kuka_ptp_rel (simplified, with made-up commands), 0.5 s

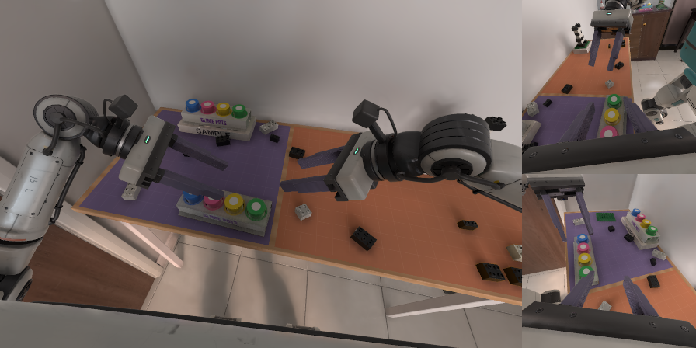R joints 60 52 -63 130 -112 59 13, 431 -43 150, 35 62 -71, 87 -49 0, 68. L joints 21 39 -8 119 -88 90 -41, 399 122 154, 8 -79 -61, -100 -10 0, 68. Torso joints 300. Base. Camera 145 7 503, 62 6 -78, 10 -100 0

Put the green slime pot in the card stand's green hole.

L: PTP_REL {A1 1.45, A2 1.39, A3 1.61, A4 -0.87, A5 2.54, A6 1.51, A7 0.16}
